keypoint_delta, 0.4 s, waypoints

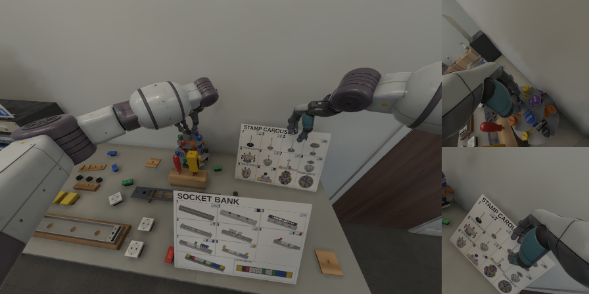R 317 371 492, 0 100 -1, -8 1 100, 35, tips 21 30 153, 34 86 155, 9 86 155. L -161 443 619, 0 100 2, 94 0 -34, 21, tips 22 -39 153, 34 -78 155, 9 -84 154. Base. Head 0 42. Camera 1459, 0 67 74, 100 0 0

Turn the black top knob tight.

R500500500501500496500500505t500500500i500500500m500500500 L499501499481500498519500500t500494498i500505498m500504499 B500500500
